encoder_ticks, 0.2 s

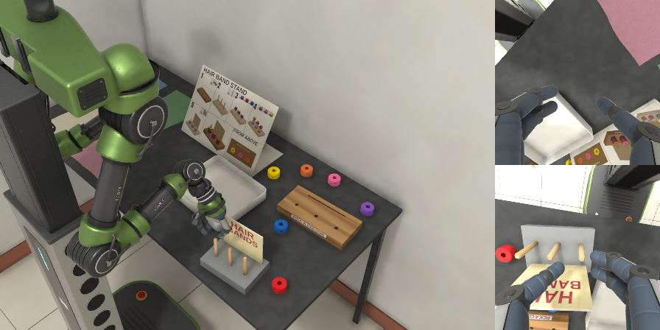R joints -5 -37 136 -39 -91 -103, 245 -275 961, 0 0 -100, -26 97 0, 33, tips 0 -25 145, 12 25 146, -12 25 146. L joints -17 -20 132 -34 -91 -125, 360 201 994, 0 0 -100, 71 71 0, 50, tips 0 34 145, 12 -33 146, -12 -33 146. Torso joints 746. Base. Camera -409 -1071 2214, 52 51 -69, 70 -71 0
1988,1626,3599,1601,1012,874,33,0,-25,145,12,25,146,-12,25,146,1858,1823,3550,1657,1017,622,50,0,34,145,12,-33,146,-12,-33,146,746,0,0,2048

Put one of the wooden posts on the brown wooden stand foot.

1973,1627,3562,1612,1083,841,19,0,-22,145,12,22,146,-12,22,146,1858,1823,3550,1657,1017,622,50,0,34,145,12,-33,146,-12,-33,146,746,0,0,2048
